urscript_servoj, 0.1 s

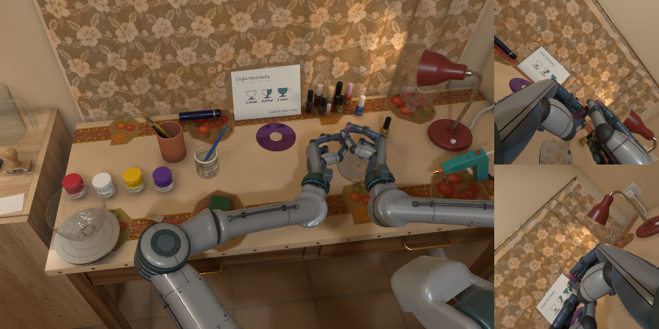R joints 121 42 62 122 -16 80 -6, 617 -30 941, 74 68 2, 67 -74 6, 7, tips 17 38 121, 24 59 122, 7 60 122, -8 29 66, -17 31 57. L joints 114 42 64 117 -19 60 3, 620 -23 906, 53 -85 -2, -85 -53 -5, 10, tips 15 -35 122, 24 -58 122, 7 -61 123, -8 -29 65, -17 -31 57. Torso joints 544. Camera -84 227 1654, 65 -1 -76, -4 -100 -2
servoj([2.1049, 0.7417, 1.0904, 2.1257, -0.2840, 1.3991, -0.1104]) # right
rq_move(237) # right
set_thumb([0.017, 0.038, 0.121]) # right
set_index([0.024, 0.059, 0.122]) # right
set_middle([0.007, 0.060, 0.122]) # right
set_ring([-0.008, 0.029, 0.066]) # right
set_little([-0.017, 0.031, 0.057]) # right
servoj([1.9846, 0.7250, 1.1180, 2.0404, -0.3292, 1.0388, 0.0457]) # left
rq_move(227) # left
set_thumb([0.015, -0.035, 0.122]) # left
set_index([0.024, -0.058, 0.122]) # left
set_middle([0.007, -0.061, 0.123]) # left
set_ring([-0.008, -0.029, 0.065]) # left
set_little([-0.017, -0.031, 0.057]) # left
set_torso([0.544])

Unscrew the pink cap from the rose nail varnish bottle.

servoj([2.0769, 0.8386, 1.1032, 2.1254, -0.2853, 1.1537, -0.0353]) # right
rq_move(255) # right
set_thumb([0.022, 0.076, 0.095]) # right
set_index([0.020, 0.039, 0.114]) # right
set_middle([0.005, 0.037, 0.109]) # right
set_ring([-0.008, 0.029, 0.063]) # right
set_little([-0.016, 0.031, 0.057]) # right
servoj([1.9841, 0.7254, 1.1182, 2.0397, -0.3293, 1.0369, 0.0465]) # left
rq_move(255) # left
set_thumb([0.023, -0.077, 0.094]) # left
set_index([0.019, -0.036, 0.113]) # left
set_middle([0.004, -0.038, 0.109]) # left
set_ring([-0.008, -0.029, 0.063]) # left
set_little([-0.016, -0.031, 0.058]) # left
